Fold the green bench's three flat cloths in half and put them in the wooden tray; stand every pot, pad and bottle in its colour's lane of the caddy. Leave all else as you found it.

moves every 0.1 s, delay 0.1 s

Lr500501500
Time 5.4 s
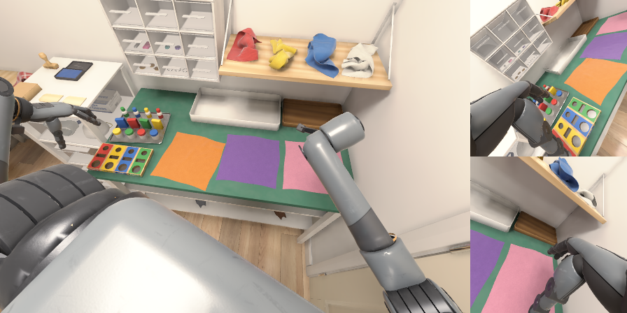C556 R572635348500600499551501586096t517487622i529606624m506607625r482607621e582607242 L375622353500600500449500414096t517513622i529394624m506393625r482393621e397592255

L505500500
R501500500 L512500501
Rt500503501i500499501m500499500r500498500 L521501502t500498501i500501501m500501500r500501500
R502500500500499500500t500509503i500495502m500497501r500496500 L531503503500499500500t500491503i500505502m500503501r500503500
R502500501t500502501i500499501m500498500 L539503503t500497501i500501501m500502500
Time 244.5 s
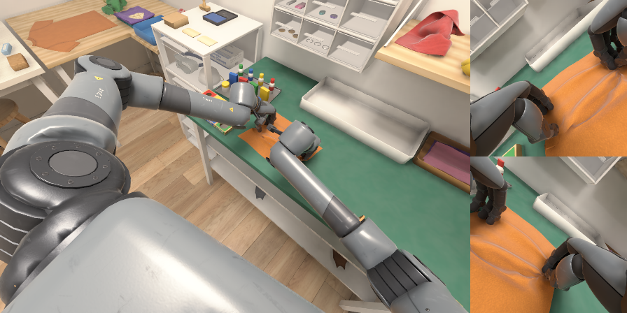C556 R559649353501600501573499568000t516550619i524554624m506556624r487550621e576603253 L529647386502600501424502435029t517474624i526429625m506429625r485431621e435563334

R500505499 L498507500t501492498i499508498m500503499r501506500
Lt501483495i499512497m500506498
Lt502475491i499514496m500509497
L498506500t503472488i499516495m500512497
L499505500t502482492i499511496r500502500
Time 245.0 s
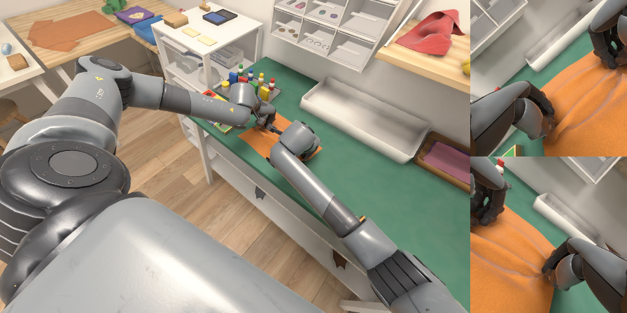C556 R559649353501600501573499568000t516550619i524554624m506556624r487550621e576603252 L529648386501600501424502435000t518453617i524443622m506436623r486437621e435564334

Lt499516507i500494503m500495502r500501500
L500504501t500509505i500499501m500497502r500504500
R500506500 Lt500515505i500494502m500498502r500501500
R501506500 L500505501t500510502i501493502m500501502r500499500
Lt499511503i501493503
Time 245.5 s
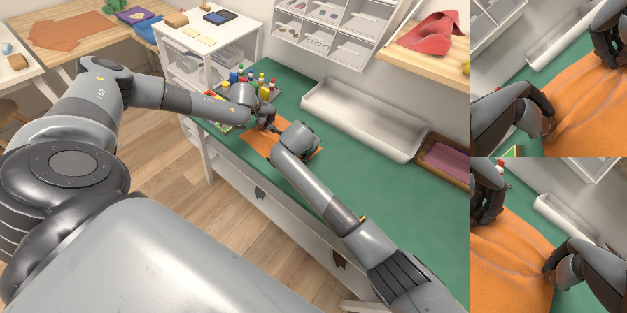C556 R559649353501600501573499568000t516550619i524554624m506556624r487550621e576603253 L529648386501600501424502435007t517463622i525441623m506438623r486439621e436564334

Lt499510502i501494502m500500502
Lt499509502i501494502m500499502
Lt499509502i501493502
Lt499508502
Lt499505502i500497501m500499501r500502500
L499507500t500498500i500502500m500501500r500505500
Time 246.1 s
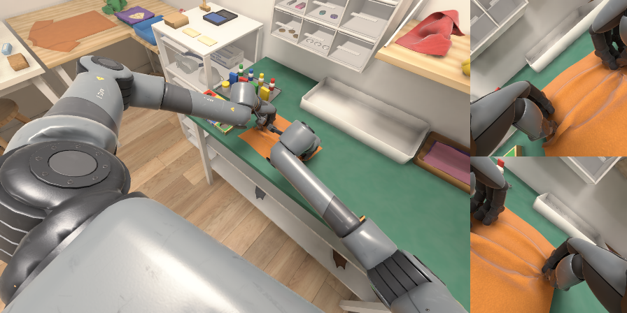C556 R559649353501600501573499568000t516550619i524554624m506556624r487550621e576603253 L529647386502600501424502435014t517469624i525438625m506440625r486438621e436563334

L499506500t501491497i499507498m500504498r501507500
Lt501487496i499509497m500505498r501506500
Lt501490497i499508498
R500506499 Lt501489497i499509497m500503499
R500505499 Lt499507503i500497501m500497501r500496500
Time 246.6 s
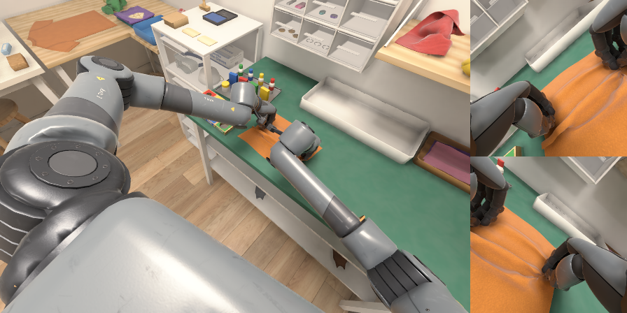C556 R559649353501600501573499568000t516550619i524554624m506556624r487550621e576603252 L529648386502600501424502435000t518456620i524443624m506445623r487446621e436564334

L498506500t499503502i500501500m500499501r500501500
Lt500496499i500505499m500502500r500502500
Lr500504500
Lt501496499
Lt500507502i500499501m500498501r500496500
